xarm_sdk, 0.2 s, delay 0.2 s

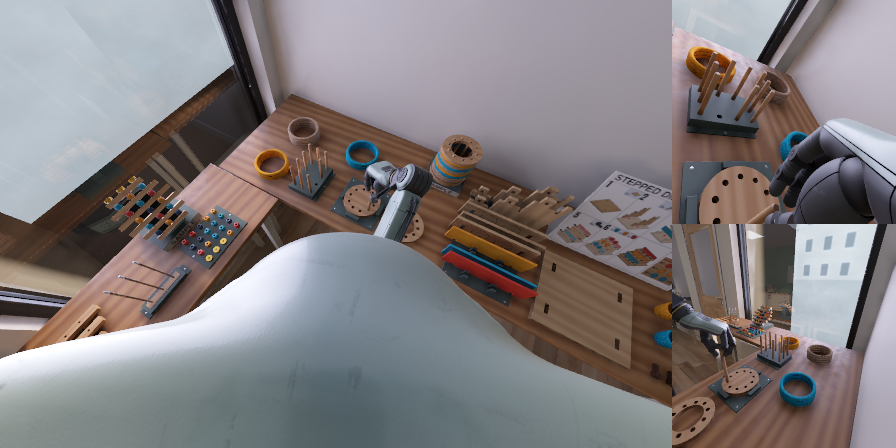R 582 -83 997, 5 2 -100, 91 42 5, 16, tips 19 39 149, 31 74 150, 8 74 150, -13 48 80. Base. Head 5 64. Camera 92 6 1712, 43 4 -90, 9 -100 0
arm.set_servo_cartesian([581.8, -83.4, 996.6, 177.2, 0.1, 114.8])
arm.set_gripper_position(118)
arm.move_thumb(19.3, 38.8, 149.0)
arm.move_index(30.9, 73.9, 150.2)
arm.move_middle(8.1, 73.9, 149.8)
arm.move_ring(-13.0, 48.3, 79.6)
base.move(0.0, 0.0, 0.0)
head.move(5.4, 64.1)

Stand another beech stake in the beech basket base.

arm.set_servo_cartesian([614.8, -35.5, 1016.1, 177.3, 0.0, 114.8])
arm.set_gripper_position(121)
arm.move_thumb(19.4, 38.8, 149.0)
arm.move_index(30.9, 74.3, 150.2)
arm.move_middle(8.1, 74.2, 149.7)
arm.move_ring(-13.0, 48.3, 79.7)
base.move(0.1, 0.0, 0.0)
